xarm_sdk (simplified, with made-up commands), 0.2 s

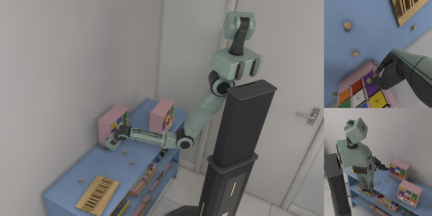R 484 413 130, 86 -34 -39, -8 66 -75, 5, tips 19 38 149, 21 71 150, 8 54 76, -14 52 67. Base. Camera -850 931 1375, 69 -44 -57, -49 -87 8
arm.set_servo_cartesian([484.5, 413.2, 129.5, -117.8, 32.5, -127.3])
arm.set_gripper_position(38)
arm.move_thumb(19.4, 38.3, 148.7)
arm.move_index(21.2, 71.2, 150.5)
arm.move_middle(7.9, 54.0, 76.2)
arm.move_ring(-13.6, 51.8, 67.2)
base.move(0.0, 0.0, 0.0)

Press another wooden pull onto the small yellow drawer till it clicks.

arm.set_servo_cartesian([484.8, 407.1, 134.9, -111.1, 29.1, -117.8])
arm.set_gripper_position(0)
arm.move_thumb(21.1, 46.7, 146.5)
arm.move_index(22.3, 63.9, 148.4)
arm.move_middle(7.8, 53.7, 76.3)
arm.move_ring(-13.6, 51.7, 66.9)
